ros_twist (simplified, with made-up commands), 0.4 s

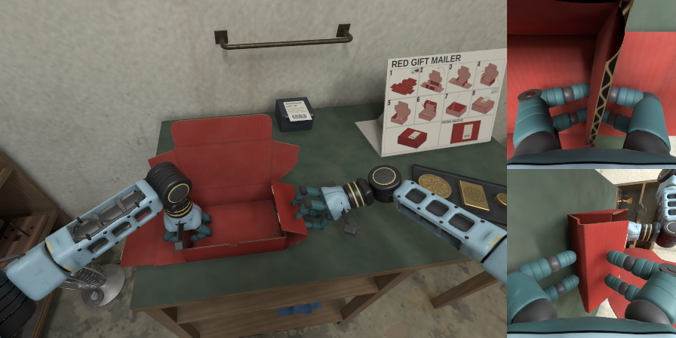R 437 -155 58, 2 90 -44, 1 44 90, 34, tips 19 -25 110, 19 25 110, -19 25 109, -19 -25 109. L 454 108 -8, 0 -1 -100, 1 100 -1, 0, tips 19 5 106, 19 -7 106, -19 -5 106, -19 8 106. Base. Camera 127 -12 594, 66 -9 -74, -14 -99 0

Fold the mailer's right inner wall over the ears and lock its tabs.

right_twist: {linear: {x: 0.001, y: 0.041, z: 0.023}, angular: {x: -0.21, y: -0.01, z: 0.01}}
right_gripper: {position: 0.034}
right_thumb: {thumb_x: 0.000, thumb_y: 0.000, thumb_z: 0.000}
right_index: {index_x: 0.000, index_y: 0.000, index_z: 0.000}
right_middle: {middle_x: 0.000, middle_y: 0.000, middle_z: 0.000}
right_ring: {ring_x: 0.000, ring_y: 0.000, ring_z: 0.000}
left_twist: {linear: {x: 0.000, y: 0.000, z: 0.000}, angular: {x: 0.00, y: 0.00, z: 0.00}}
left_gripper: {position: 0.000}
left_thumb: {thumb_x: 0.000, thumb_y: 0.000, thumb_z: 0.000}
left_index: {index_x: 0.000, index_y: 0.000, index_z: 0.000}
left_middle: {middle_x: 0.000, middle_y: 0.000, middle_z: 0.000}
left_ring: {ring_x: 0.000, ring_y: 0.000, ring_z: 0.000}
cmd_vel: {linear: {x: 0.000, y: 0.000}, angular: {z: 0.000}}
